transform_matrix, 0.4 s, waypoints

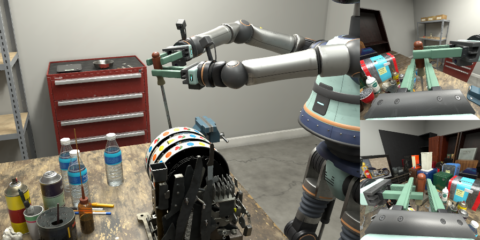R 725 52 1332, 70 71 -2, 70 -70 -14, 35. L 720 52 1304, 66 -75 -6, -74 -67 7, 22. Camera 941 1044 1540, -25 -90 -35, -96 28 -2
right matrix: 0.112 0.703 0.702 0.725 -0.086 -0.697 0.711 0.052 0.990 -0.140 -0.018 1.332; gripper: 0.035
left matrix: 0.092 -0.743 0.663 0.720 -0.004 -0.666 -0.746 0.052 0.996 0.066 -0.064 1.304; gripper: 0.022

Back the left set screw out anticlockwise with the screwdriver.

right matrix: 0.108 0.550 0.828 0.725 -0.078 -0.825 0.559 0.052 0.991 -0.125 -0.046 1.331
left matrix: 0.088 -0.593 0.800 0.718 -0.020 -0.804 -0.594 0.050 0.996 0.036 -0.083 1.298; gripper: 0.000
